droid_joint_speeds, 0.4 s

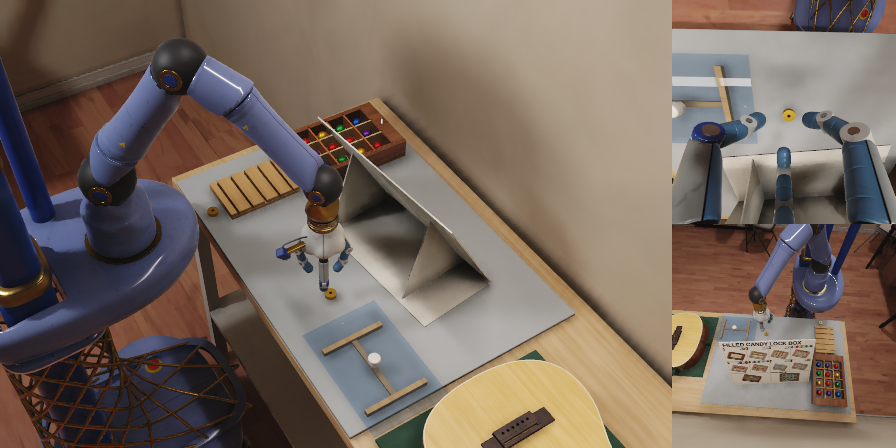R joints 39 27 -9 110 6 44 -110, 360 -310 115, 0 1 -100, 52 86 1, 48, tips 0 -32 147, 28 16 147, -28 16 147. Torso joints 531. Base. Camera -215 -1237 1441, 37 57 -73, 84 -55 0

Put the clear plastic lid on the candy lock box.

[0.37, 0.48, 0.02, -0.72, 0.04, 0.24, -0.30, 0.66, 0.000, 0.000, 0.000, 0.000, 0.000, 0.000, 0.000, 0.000, 0.000, 0.000, 0.000, 0.000, 0.000]
